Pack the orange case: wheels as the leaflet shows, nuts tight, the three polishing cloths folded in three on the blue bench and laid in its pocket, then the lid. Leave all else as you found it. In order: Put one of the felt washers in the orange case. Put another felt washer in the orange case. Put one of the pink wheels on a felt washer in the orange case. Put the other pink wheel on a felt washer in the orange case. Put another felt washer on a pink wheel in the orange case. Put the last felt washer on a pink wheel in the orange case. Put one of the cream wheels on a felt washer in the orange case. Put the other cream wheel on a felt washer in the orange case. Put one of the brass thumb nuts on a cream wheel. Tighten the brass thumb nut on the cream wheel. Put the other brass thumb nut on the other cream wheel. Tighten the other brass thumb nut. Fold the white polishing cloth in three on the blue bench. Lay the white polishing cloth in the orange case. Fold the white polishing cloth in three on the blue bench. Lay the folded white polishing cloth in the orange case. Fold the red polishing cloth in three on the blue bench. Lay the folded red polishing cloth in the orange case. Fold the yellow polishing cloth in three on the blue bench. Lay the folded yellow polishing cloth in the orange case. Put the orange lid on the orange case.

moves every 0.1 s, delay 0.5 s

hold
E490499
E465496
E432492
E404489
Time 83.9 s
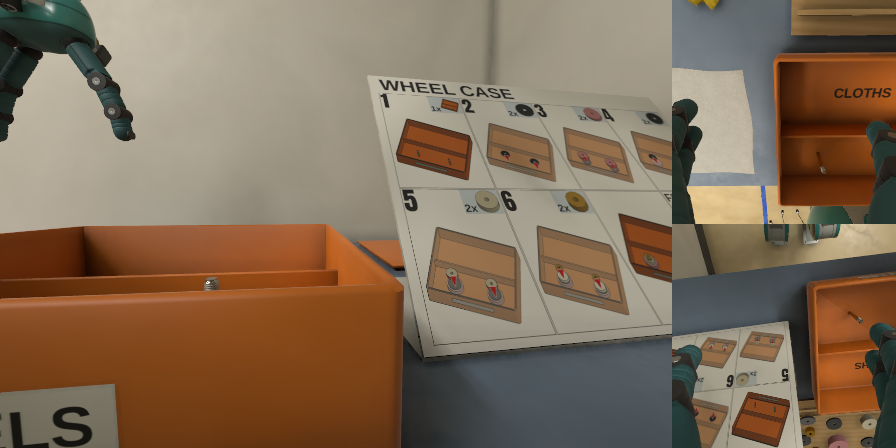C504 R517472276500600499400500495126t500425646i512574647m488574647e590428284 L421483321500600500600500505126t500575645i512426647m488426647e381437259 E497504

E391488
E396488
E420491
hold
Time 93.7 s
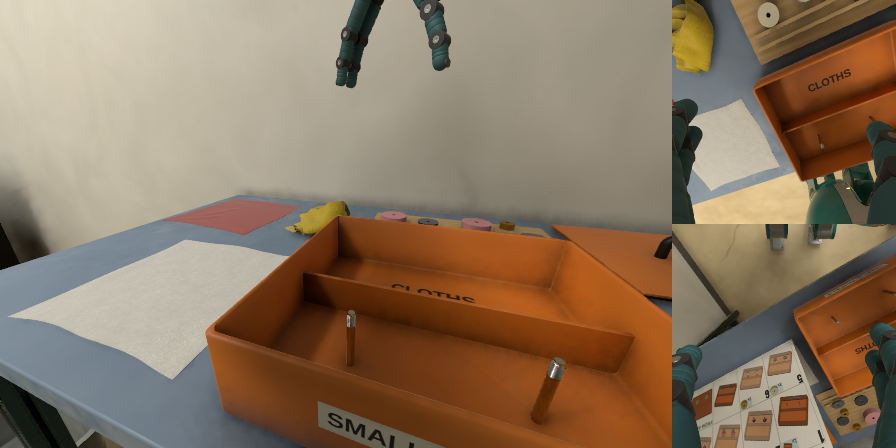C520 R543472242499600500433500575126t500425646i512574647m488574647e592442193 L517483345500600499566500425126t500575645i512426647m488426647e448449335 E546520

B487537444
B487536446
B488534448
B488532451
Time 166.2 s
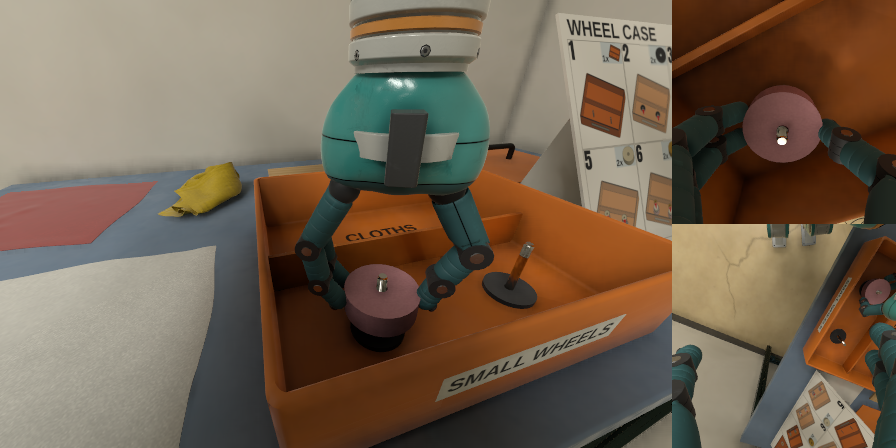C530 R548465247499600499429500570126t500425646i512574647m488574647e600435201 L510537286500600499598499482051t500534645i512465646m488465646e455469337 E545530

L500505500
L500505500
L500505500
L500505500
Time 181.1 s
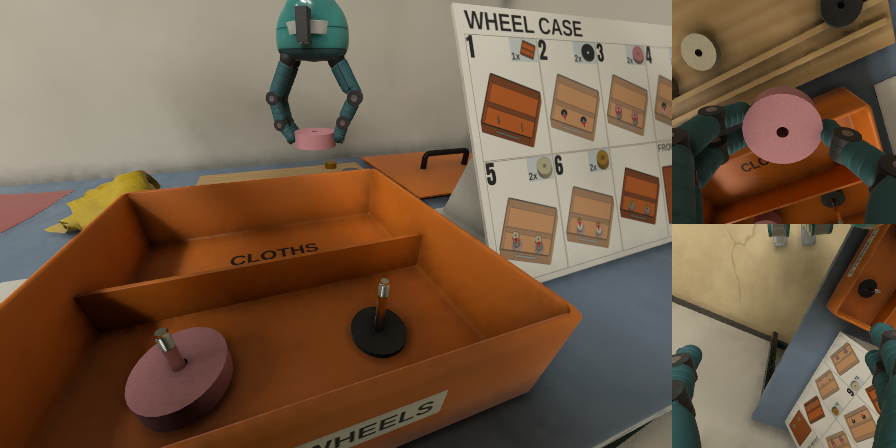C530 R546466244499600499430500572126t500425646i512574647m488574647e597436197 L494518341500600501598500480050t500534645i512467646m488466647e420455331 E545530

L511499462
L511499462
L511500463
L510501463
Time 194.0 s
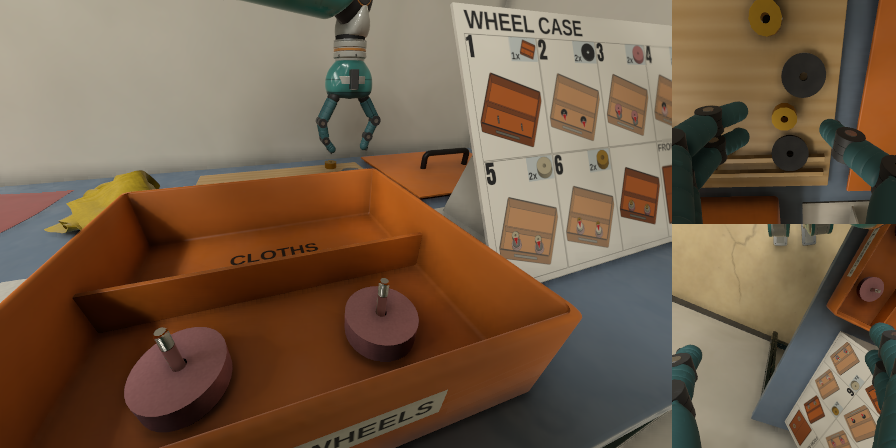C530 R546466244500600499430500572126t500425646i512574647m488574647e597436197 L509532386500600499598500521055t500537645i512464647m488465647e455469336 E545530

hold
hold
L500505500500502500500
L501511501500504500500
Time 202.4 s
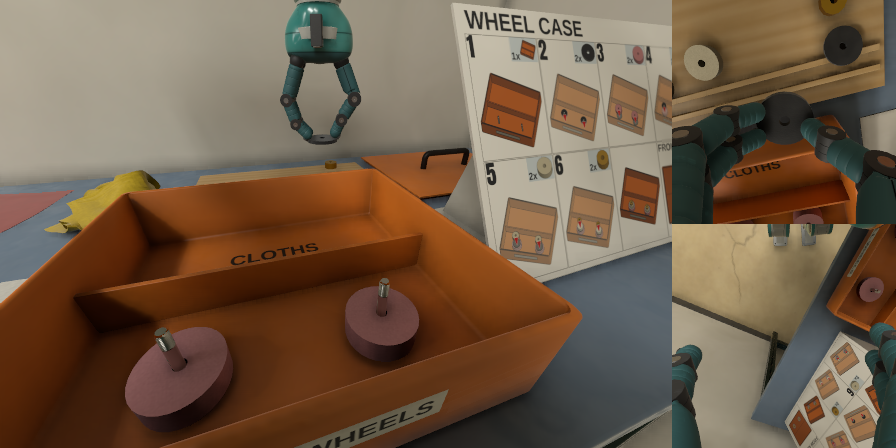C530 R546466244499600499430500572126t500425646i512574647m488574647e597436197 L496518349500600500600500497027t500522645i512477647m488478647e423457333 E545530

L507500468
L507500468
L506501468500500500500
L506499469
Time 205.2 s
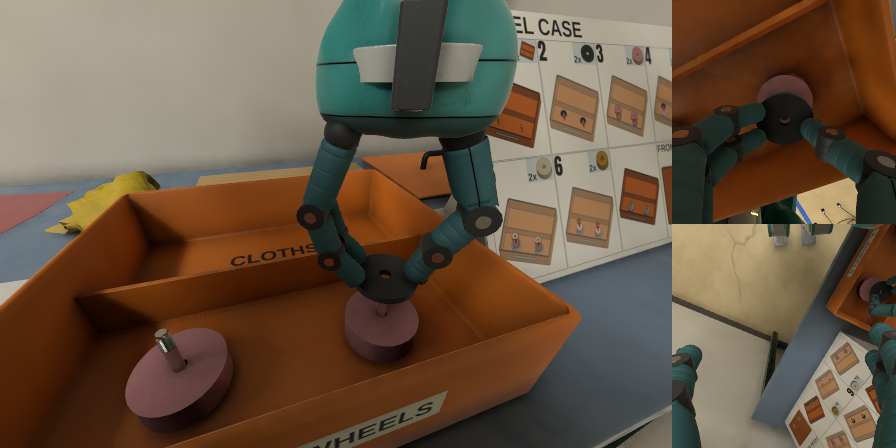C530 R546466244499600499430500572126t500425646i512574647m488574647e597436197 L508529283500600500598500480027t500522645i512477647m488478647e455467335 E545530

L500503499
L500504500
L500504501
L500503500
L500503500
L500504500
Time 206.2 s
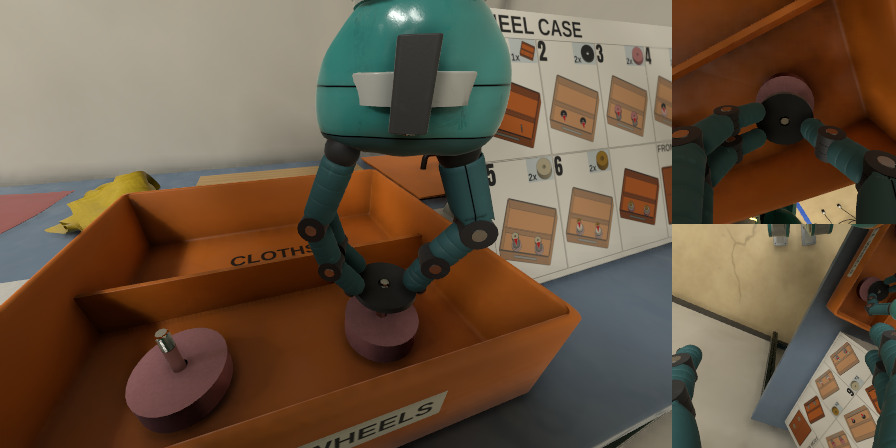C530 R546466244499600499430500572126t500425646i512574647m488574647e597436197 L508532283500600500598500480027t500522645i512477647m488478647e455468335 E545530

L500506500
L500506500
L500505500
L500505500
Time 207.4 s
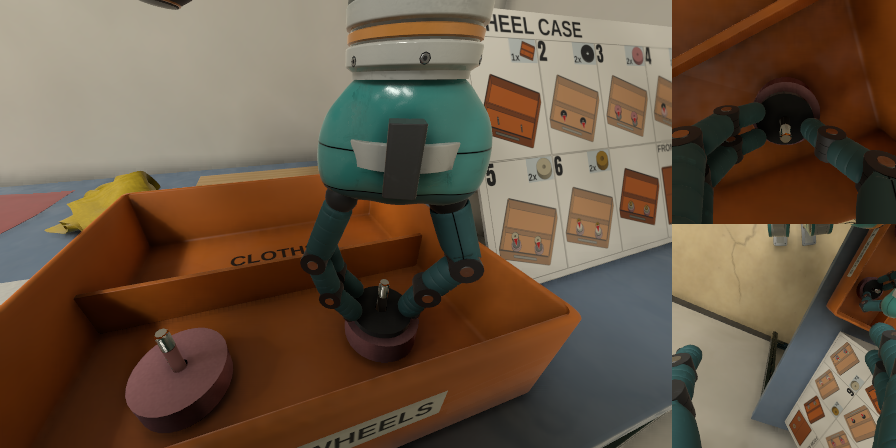C530 R546466244499600499430500572126t500425646i512574647m488574647e597436197 L508538283500600499598500480027t500522645i512477647m488478647e455472335 E545530

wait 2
Lt500490497i500508498
Lt500493497i500505498m500505498
Lt500502500i500497500m500496500
Lt500512500i500489500m500488500
Lt500515500i500487500m500486500
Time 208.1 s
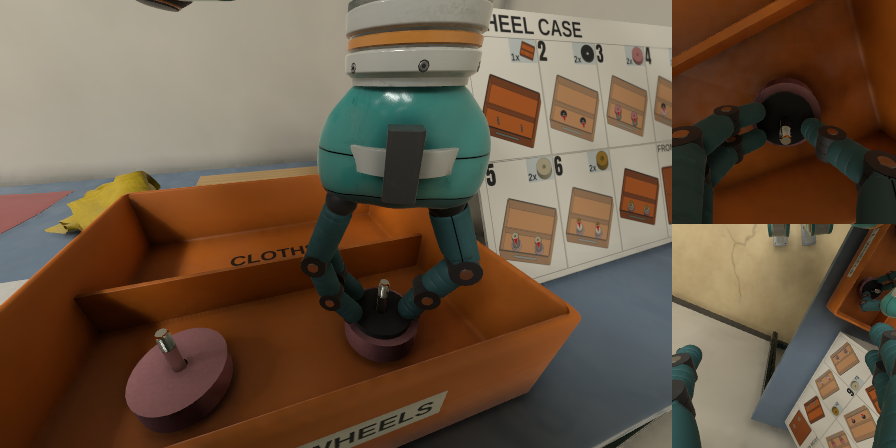C530 R546466244499600499430500572126t500425646i512574647m488574647e597436197 L508539283500600500598500480027t500522645i512478646m488479646e455473335 E545530

Lt500514500i500489500
Lt500507500m500494500
hold
hold
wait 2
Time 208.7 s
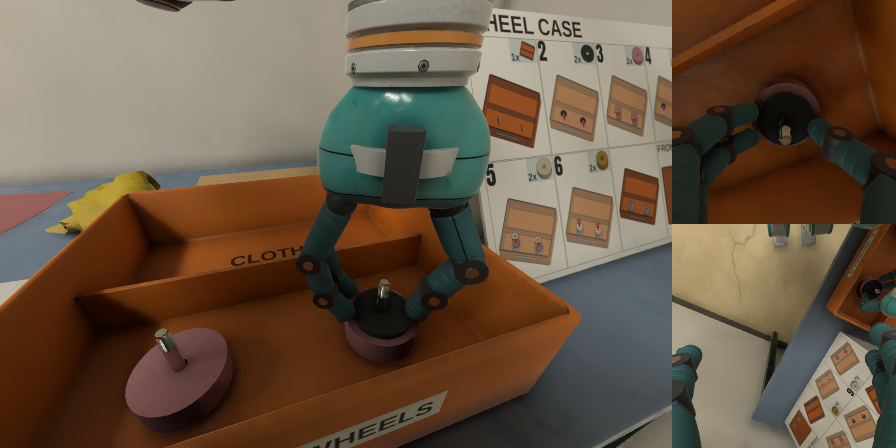C530 R546466244499600499430500572126t500425646i512574647m488574647e597436197 L508539283500600500598500480048t500533645i512468646m488468646e455473335 E545530

L500493500
L500483500
L501476500
L500475500
L500482500
L500493500
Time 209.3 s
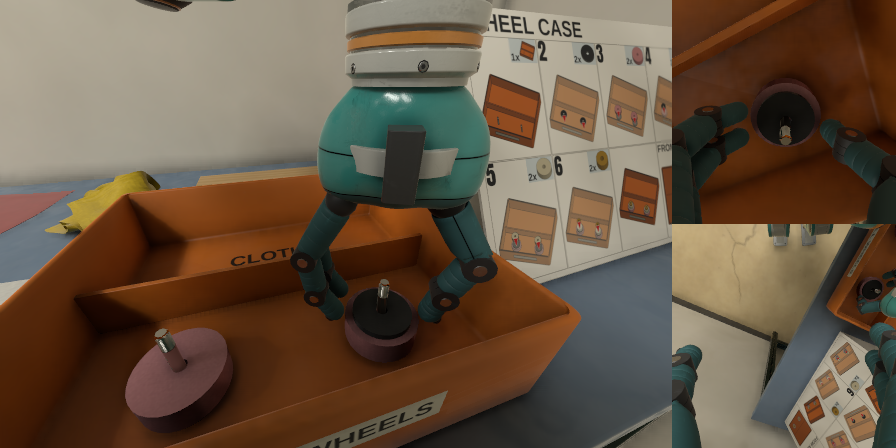C530 R546466244499600499430500572126t500425646i512574647m488574647e597436197 L508538283500600499598500480056t500537645i512464646m488464646e455472335 E545530

hold
hold
L499496500
L499490501
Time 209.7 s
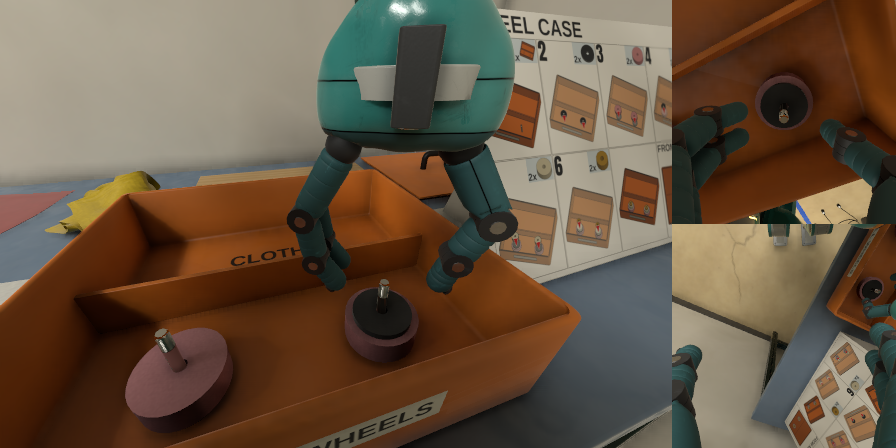C530 R546466244499600499430500572126t500425646i512574647m488574647e597436197 L508530283500600500598500480056t500537645i512464646m488464646e455467335 E545530

L499485502
L499483504
L498483509500499500500
L496485515500498500500
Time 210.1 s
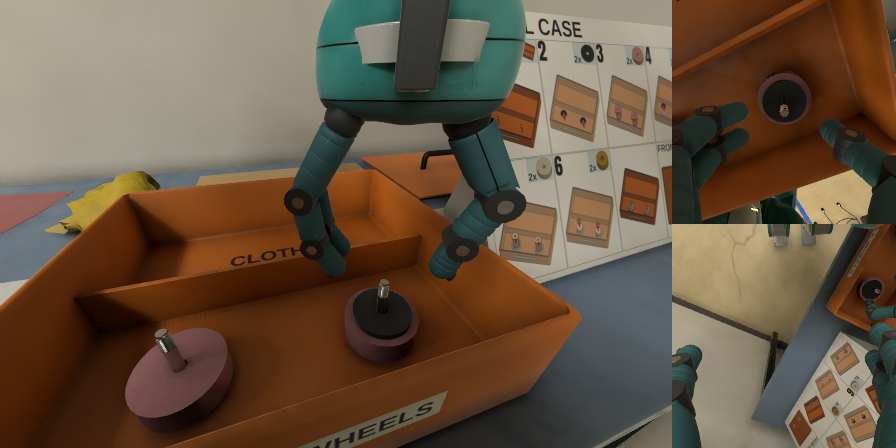C530 R546466244499600499430500572126t500425646i512574647m488574647e597436197 L508528283500600500598500480056t500537645i512464646m488464646e455466335 E545530

L493490526499497501500
L491496536498495501500
L489499541498494500500
L489499543499494500500
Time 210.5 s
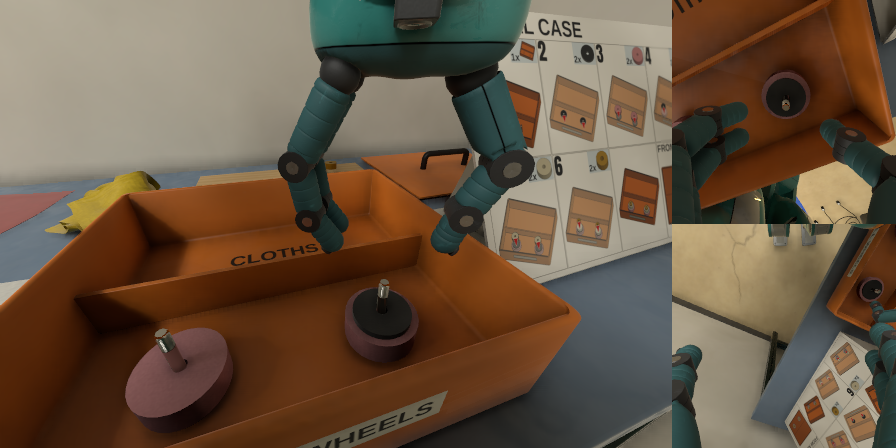C530 R546466244499600499430500572126t500425646i512574647m488574647e597436197 L508521284500600500598500480056t500537645i512464646m488464646e452462336 E545530

L490499544499494500500e470493495
L490499544499494500500e474493494
L489499543499494501500e479496495
L489499544498494501500e483498496
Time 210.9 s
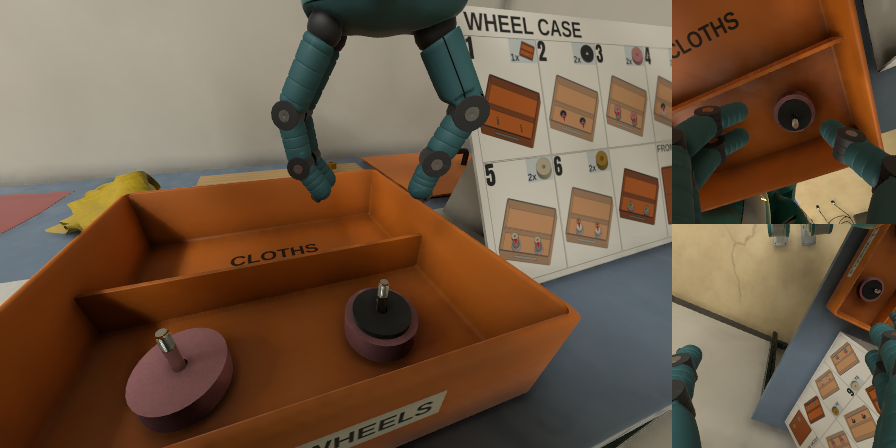C530 R546466244499600499430500572126t500425646i512574647m488574647e597436197 L505517294500600498599500485056t500537645i512464646m488464646e442460336 E545530

L489501544498494500500e486499496
L490499543499494500500
L490498542499494500500
L492501542498494501500
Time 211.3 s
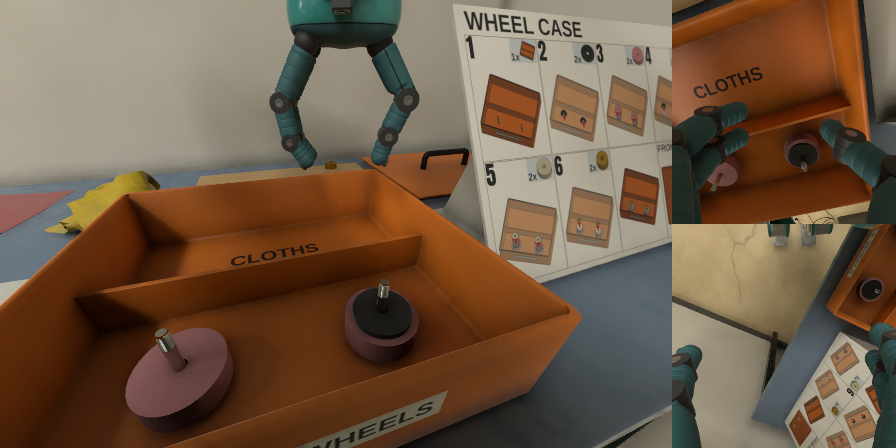C530 R546466244499600500430500572126t500425646i512574647m488574647e597436196 L501517316500600496600499495056t500537645i512464646m488464646e426457333 E545530

L502503541497493500500
L512508538495492499500
L519511536494492499500
L523511535494491498500
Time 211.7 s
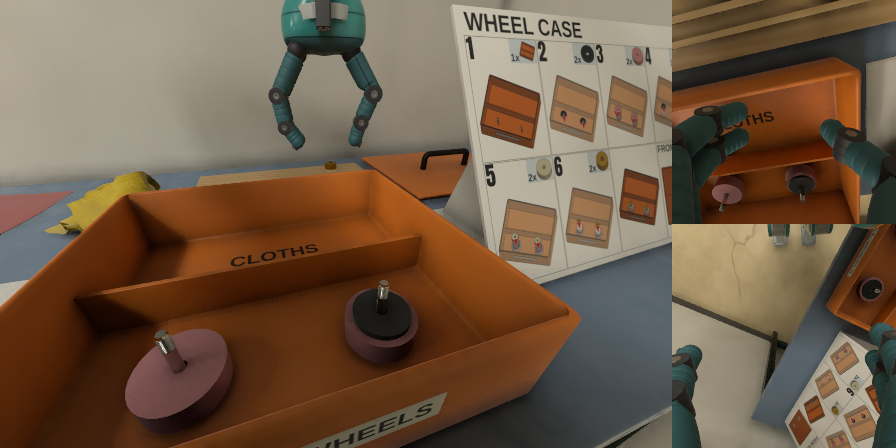C530 R546466244500600500430500572126t500425646i512574647m488574647e597436196 L497517333501600493600500503056t500537645i512464646m488464646e422457332 E545530

L525512533494491498500
L523513529494492499500
L518516521496494499500
L512519514
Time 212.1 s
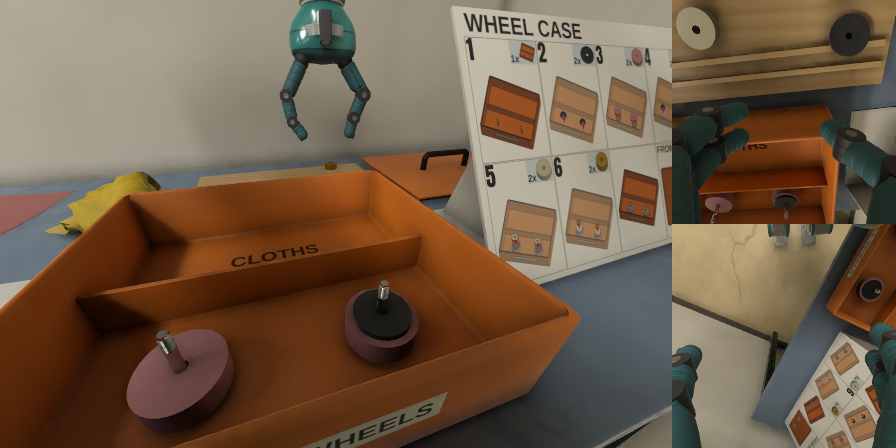C530 R546467244499600499430500572126t500425646i512574647m488574647e597436196 L499519353502599486599500515056t500537645i512464646m488464646e430462335 E545530

L508521508500499500500
L505519504
L503516503
L503511502
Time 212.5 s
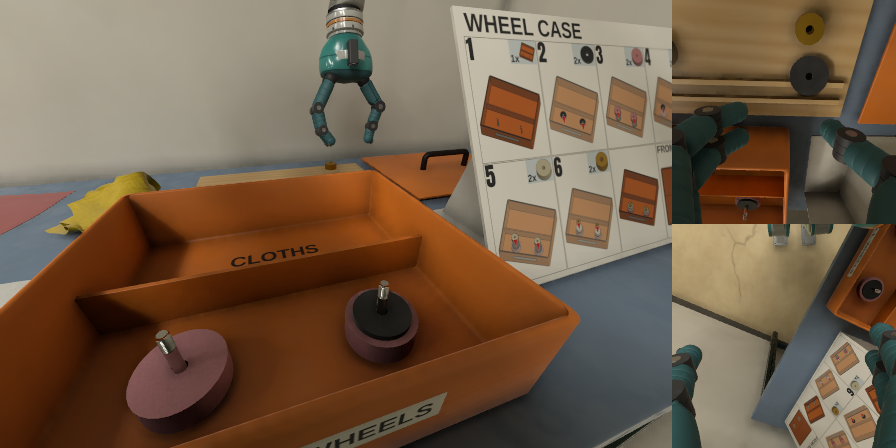C530 R546467244500600499430500572126t500425646i512574647m488574647e597436196 L508524365506597477596501526056t500537645i512464646m488464646e443467336 E545530

L502505500
hold
hold
L501507498500499499500
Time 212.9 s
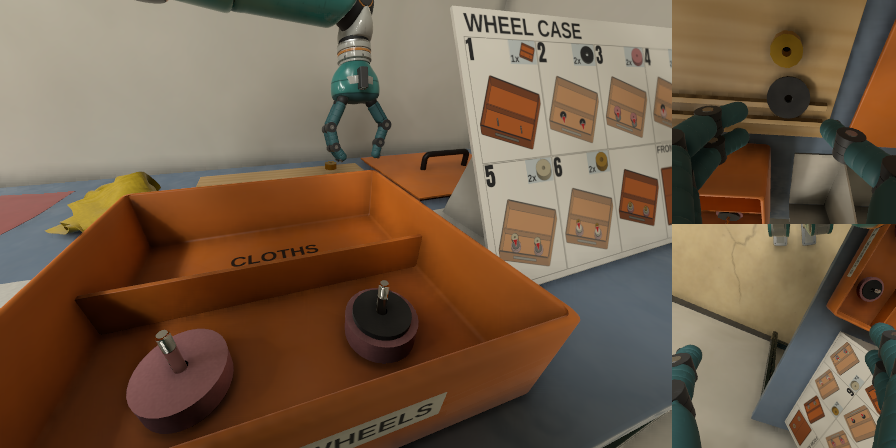C530 R546467244499600499430500572126t500425646i512574647m488574647e597436196 L512532369506597476596501529056t500537645i512464646m488464646e451472336 E545530

L501514496
L501517496499500499500
L502515497
L501510498
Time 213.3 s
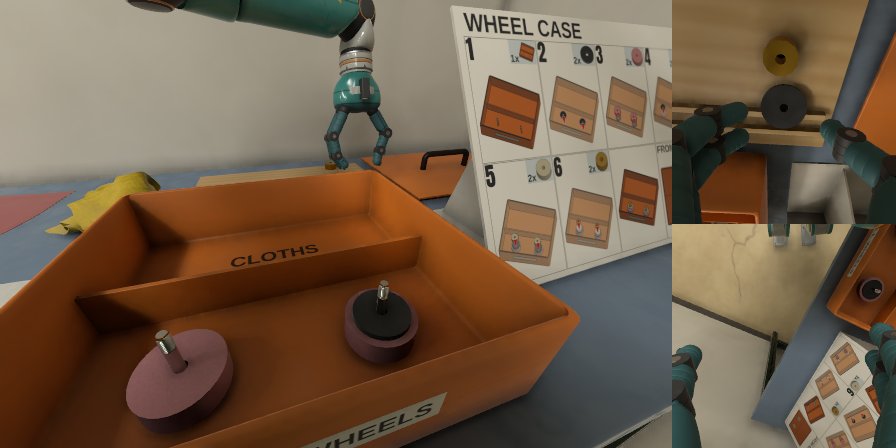C530 R546467244499600499430500572126t500425646i512574647m488574647e597436196 L513535370507597476596501529056t500537645i512464646m488464646e452473336 E545530

L500503499
hold
hold
hold
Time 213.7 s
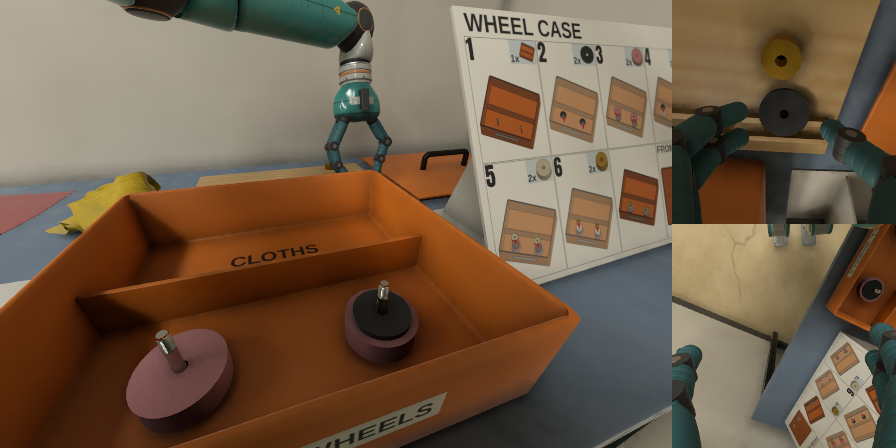C530 R546467244499600499430500572126t500425646i512574647m488574647e597436196 L513540369508597476596500529056t500537645i512464646m488464646e451475335 E545530

L500501500
L500502499
L501503499
L501503499
L500503499
L500503499
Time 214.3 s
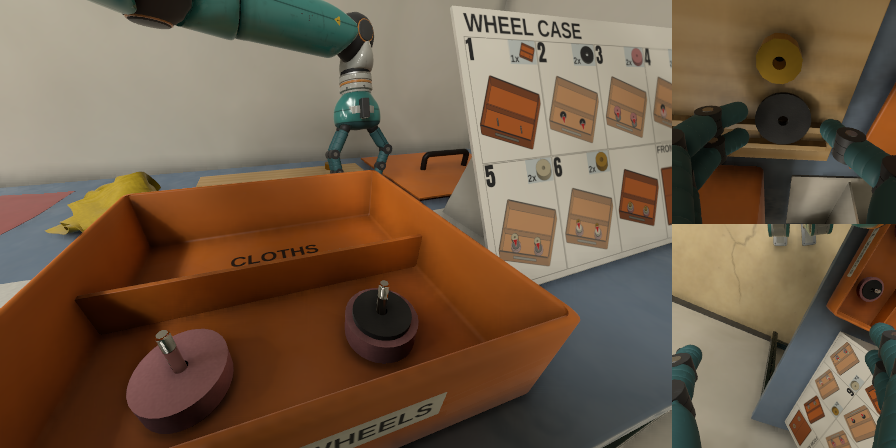C530 R546467244499600499430500572126t500425646i512574647m488574647e597436196 L514543368508597476596499529056t500537645i512464646m488464646e451477335 E545530

L500503499
L501504499
L500500500
hold
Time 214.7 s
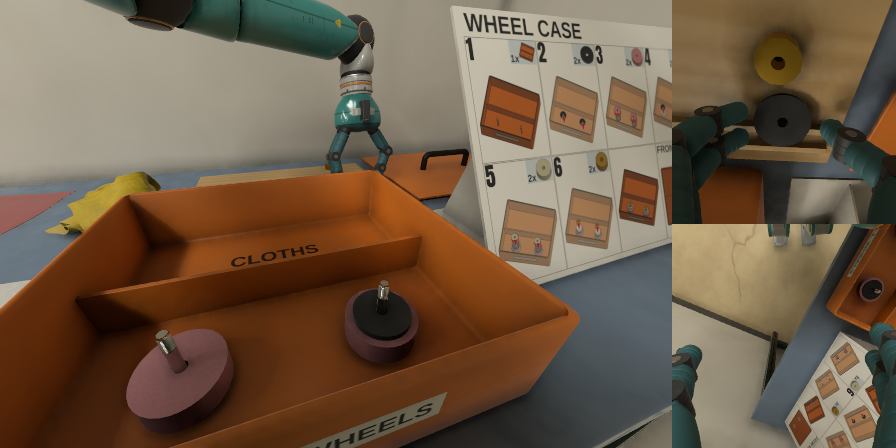C530 R546467244499600499430500572126t500425646i512574647m488574647e597436196 L514544367508597475596500529056t500537645i512464646m488464646e451477335 E545530

Lm500499501
hold
hold
hold
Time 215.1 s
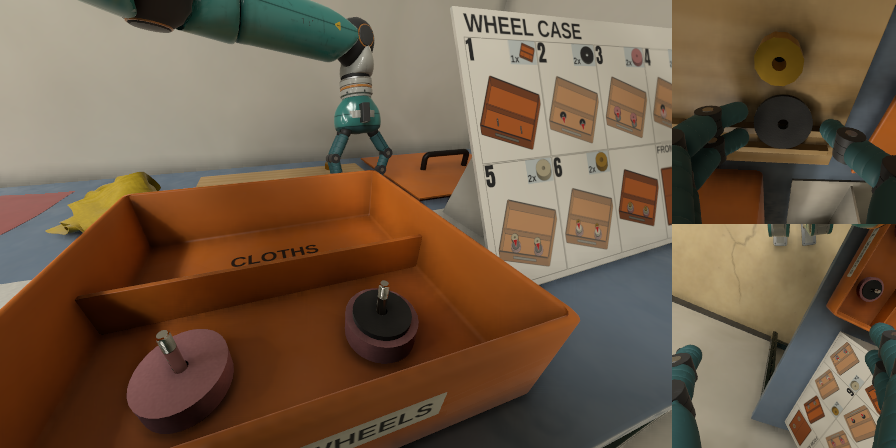C530 R546467244499600499430500572126t500425646i512574647m488574647e597436196 L514544367508597476596500529056t500537645i512464646m488464646e452478335 E545530

Lt500498500i500502500m500502500
Lt500489500i500511500m500511500
Lt500488500i500512500m500512500
Lt500488500i500512500m500512500
Lt500488500i500511500m500513500
Lt500498499i500502499m500501499
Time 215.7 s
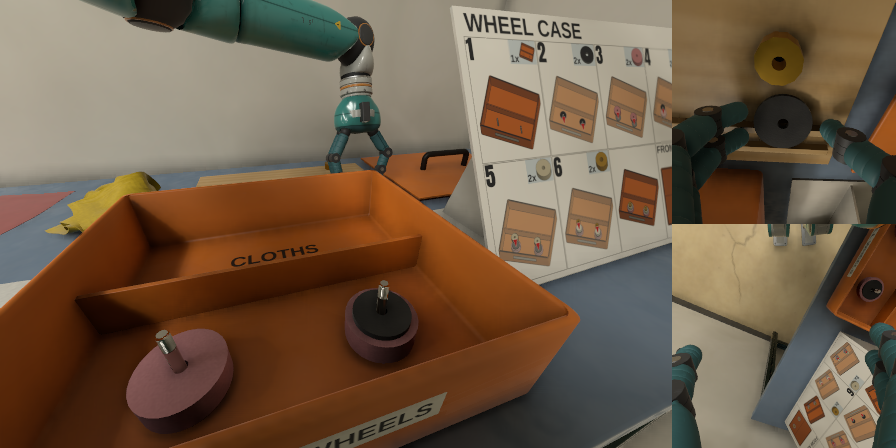C530 R546467244499600499430500572126t500425646i512574647m488574647e597436196 L514544367508597475596500529056t500537645i512464646m488464647e451477335 E545530

Lt500496498i500503498m500502498
Li500503498m500501498
Lt500492498i500507499m500505499
Lt500493499
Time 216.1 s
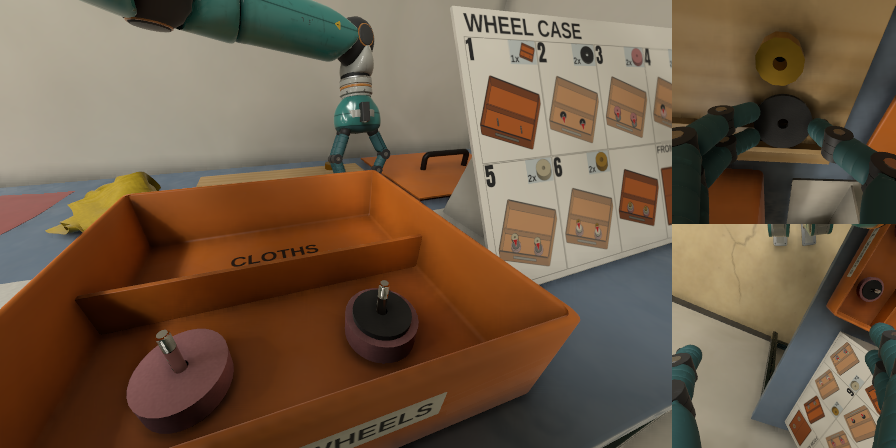C530 R546467244499600499430500572126t500425646i512574647m488574647e597436196 L514544367508597475596500529035t500527646i512474647m488474647e451477335 E545530

hold
Lm500506499
hold
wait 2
L501500501
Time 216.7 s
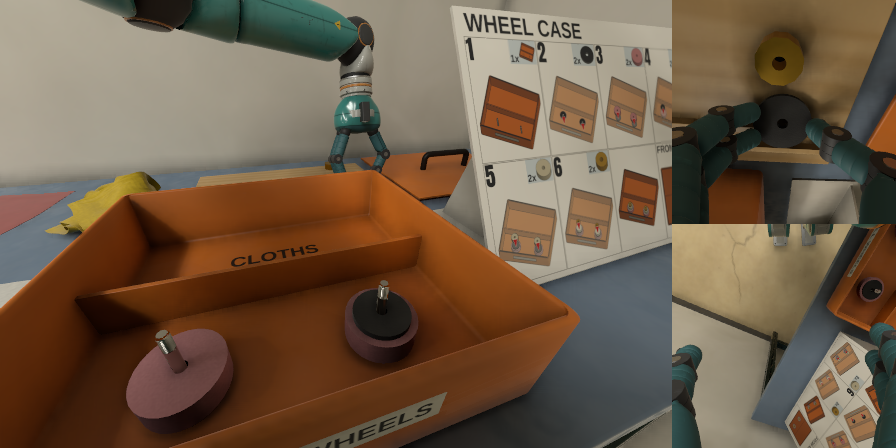C530 R546467244499600499430500572126t500425646i512574647m488574647e597436196 L514544367508597476596499529033t500525645i512475647m488475646e451477335 E545530

hold
L500500500t500496499
L500498500t500496499i500504499m500504499
L500497501t500495498
L500496501t500494498i500505499m500505499
L499495501t500493498i500506499m500506499
L499493502
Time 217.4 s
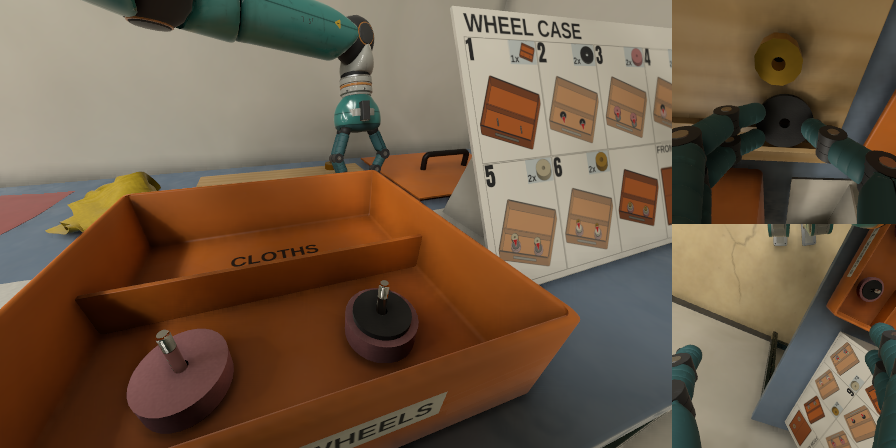C530 R546467244499600499430500572126t500425646i512574647m488574647e597436197 L514544368508597476596499529028t500522645i512478646m488478646e452477335 E545530

L499492502t500491497i500507498m500507498
L500495501
hold
hold
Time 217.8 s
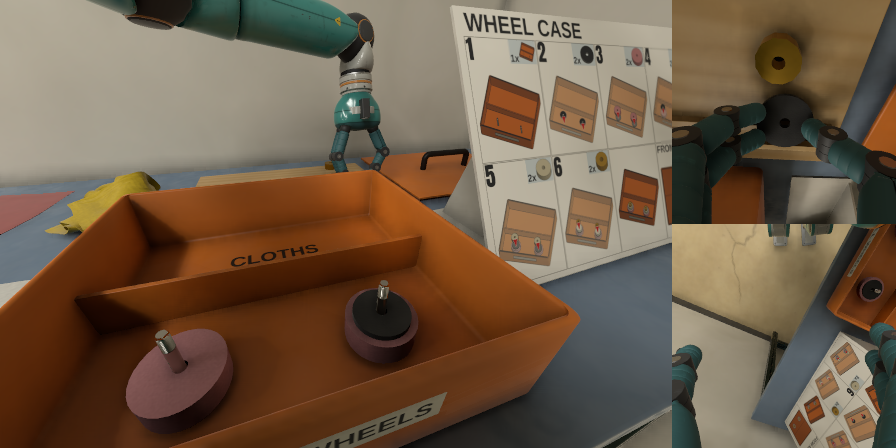C530 R546466244499600499430500572126t500425646i512574647m488574647e597436196 L514543368508597476596499529027t500522645i512478646m488478646e451477335 E545530

hold
L499496500501501501500
L499492500502502501500
L499488500503502501500
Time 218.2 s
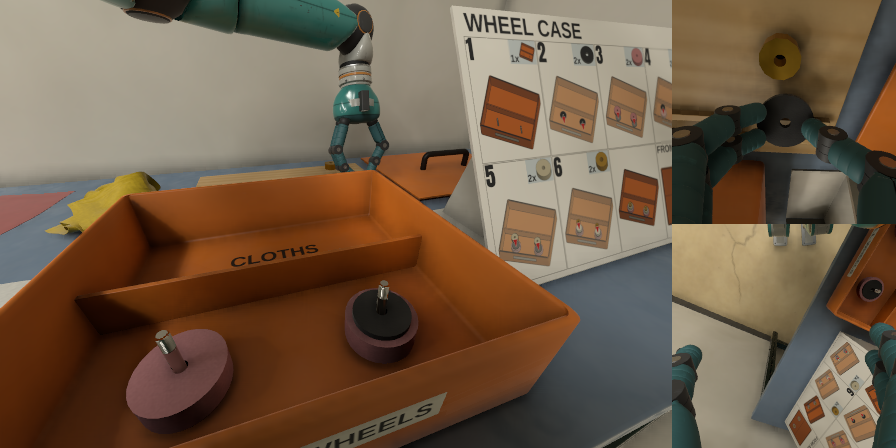C530 R546467244499600499430500572126t500425646i512574647m488574647e597436196 L513540369508597476596499529027t500523645i512478646m488478646e451475335 E545530

L498485499504503502500
L495482498505505502500
L492481494506506502500
L488483489506508501500
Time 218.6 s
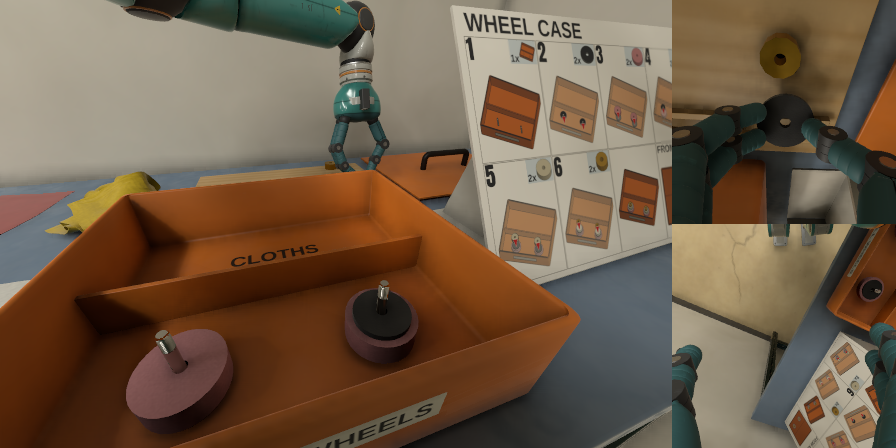C530 R546466244499600499430500572126t500425646i512574647m488574647e597436196 L513538369507597477596500528027t500523645i512478646m488478646e451474336 E545530

L485485485505510500500
L483486482505510500500
L482487481505510501500
L482488481504510501500
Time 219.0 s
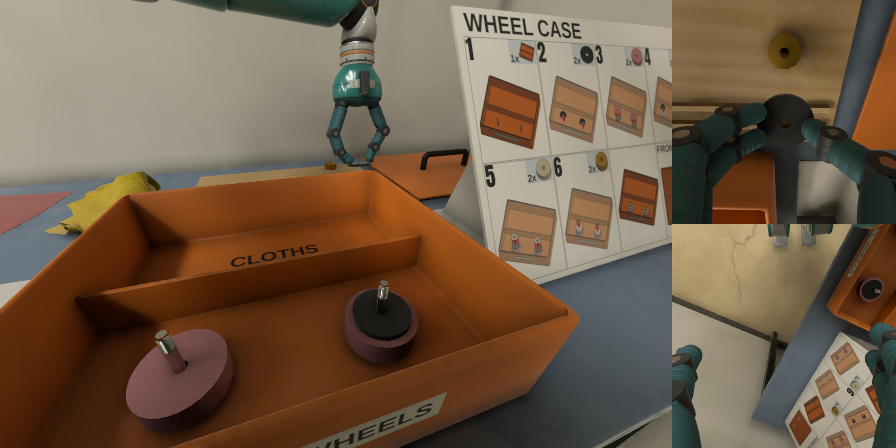C530 R546467244499600499430500572126t500425646i512574647m488574647e597436196 L511531367503599484598500522027t500523645i512478646m488478646e446469336 E545530

L482488481504510501500
L484488480505510500500
L486489478505510500500
L491492476503508501500
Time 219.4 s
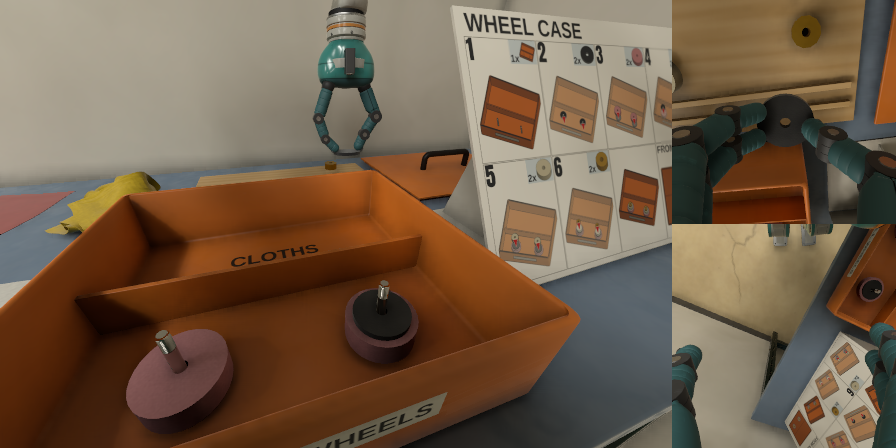C530 R546467244499600499430500572126t500425646i512574647m488574647e597436196 L505525361501600491600499508027t500523645i512478646m488478646e437465336 E545530

L497495473501505501500
L503498471500504500500
L505500469499504500500
L505500471499503500500
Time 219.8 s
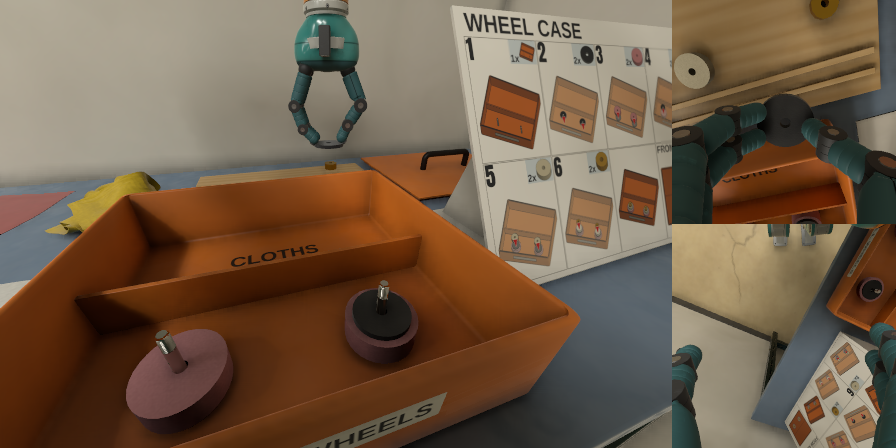C530 R546467244499600499430500572126t500425646i512574647m488574647e597436196 L496519351500600500600500491027t500523645i512478646m488478646e424459333 E545530

L505500474500502500500
L505500478500502500500
L504500482499502500500
L502500486
